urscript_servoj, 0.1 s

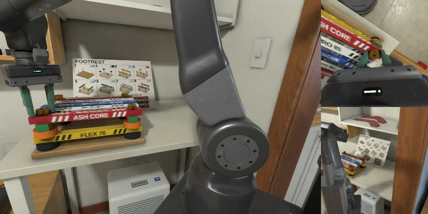R joints -29 29 82 0 69 -151, 512 178 136, 0 -1 -100, -1 100 -1, 38. Torso joints 431. Base. Camera 12 324 286, 54 -79 -30, -82 -58 4
servoj([-0.5115, 0.4983, 1.4339, -0.0056, 1.2116, -2.6391])
rq_move(167)
set_torso([0.431])
set_base([0.000, 0.000, 0.0000])

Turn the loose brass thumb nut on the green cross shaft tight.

servoj([-0.5114, 0.4982, 1.4338, -0.0055, 1.2117, -2.6381])
rq_move(255)
set_base([0.000, 0.000, -0.0002])
